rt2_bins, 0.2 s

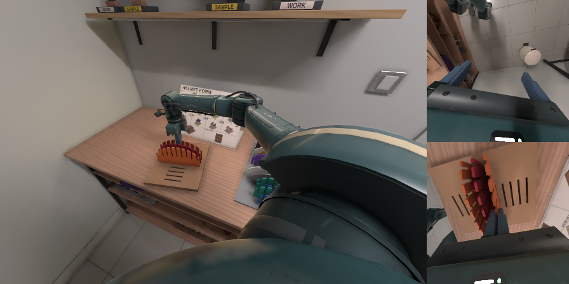R 583 -323 130, 0 0 -100, 59 -80 0, 3. L 268 331 458, 1 0 -100, 0 100 0, 110. Base. Head -45 41. Camera 86 -59 584, 54 -54 -65, -71 -71 0

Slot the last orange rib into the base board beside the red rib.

0 128 128 126 128 128 128 255 128 128 128 128 128 128 0 128 128 128 128 128
